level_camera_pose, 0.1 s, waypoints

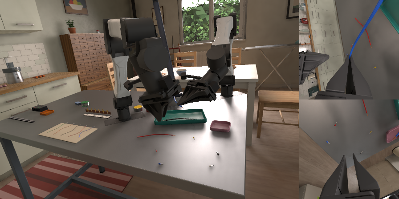R 6 215 498, 35 94 2, 61 -25 75, 18. L 87 225 624, -74 55 -39, 50 84 22, 3. Camera 346, -3 30 95, 99 11 0
R502554374535594502561475575018 L522556406426555461550584522003

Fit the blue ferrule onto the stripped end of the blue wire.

R499563366523597498541492591018 L532555410428563473560577519000
